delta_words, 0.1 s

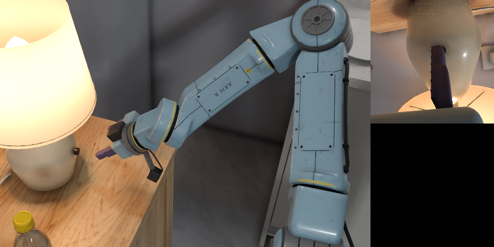R -152 792 723, -75 64 17, -22 0 -98, 72. Camera 891, 2 70 72, 100 -3 0

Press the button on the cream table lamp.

R right 37 up 8 near 8 tipaway 0
